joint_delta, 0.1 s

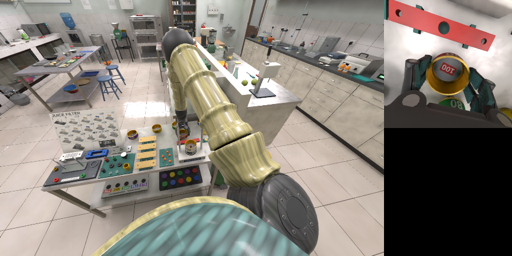R joints 117 14 -15 94 18 -23 -5, 716 -475 31, -1 0 -100, 50 87 -1, 79. Torso joints 710. Base. Head -41 44. Camera 112 -54 802, 55 -47 -69, -65 -76 0

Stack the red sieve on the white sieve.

R503500499501500499500490 B500500500
